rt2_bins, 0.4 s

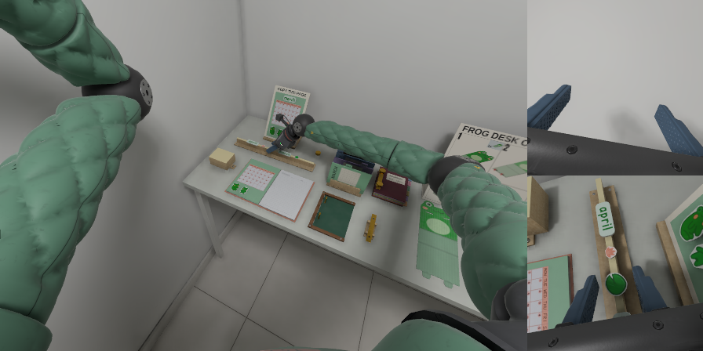R 935 -229 43, 39 50 -77, 78 -63 0, 45. L 472 376 999, 58 74 32, 73 -30 -62, 110. Base. Head -12 47. Camera 143 -21 748, 66 -14 -74, -21 -98 0

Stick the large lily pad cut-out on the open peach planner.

0 128 128 128 128 128 128 194 128 128 128 128 128 128 0 128 128 128 128 128
